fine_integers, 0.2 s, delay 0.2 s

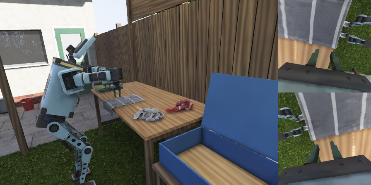R 444 -150 316, 0 0 -100, 100 -5 0, 37. L 448 116 319, -1 0 -100, -100 5 1, 38. Base. Camera -122 -1550 776, 48 83 -28, 85 -52 -6
44361,-15042,31617,22689,21679,-38,3697,44807,11566,31854,21642,-22740,-78,3771,0,0,0

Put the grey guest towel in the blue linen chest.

44227,-14789,30078,22713,21650,-14,3697,44723,11538,30156,21683,-22708,-59,3771,1,14,1
